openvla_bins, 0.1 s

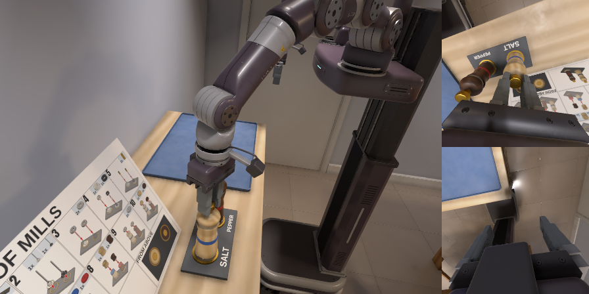R 247 -309 1239, -7 85 52, 16 -50 85, 94. L -25 123 592, -8 85 52, -60 38 -70, 24. Base. Camera 1431, 8 -85 -52

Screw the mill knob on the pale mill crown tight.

128 128 128 128 128 128 255 128 128 128 126 164 151 1 128 128 128
